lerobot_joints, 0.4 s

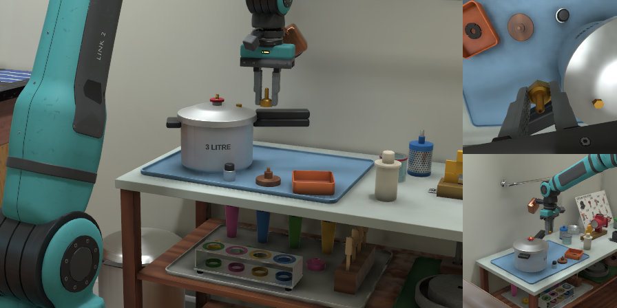R joints 18 15 104 0 60 -15, 728 -219 170, 0 0 -100, 5 100 0, 25. Camera -851 -454 488, 95 19 -27, 20 -98 1
{"j1.pos": 18.2, "j2.pos": 15.1, "j3.pos": 104.2, "j4.pos": 0.0, "j5.pos": 60.4, "j6.pos": -15.3, "grip.pos": 22}

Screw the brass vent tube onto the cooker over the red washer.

{"j1.pos": 17.1, "j2.pos": 14.9, "j3.pos": 103.9, "j4.pos": 0.0, "j5.pos": 61.0, "j6.pos": -33.2, "grip.pos": 19}
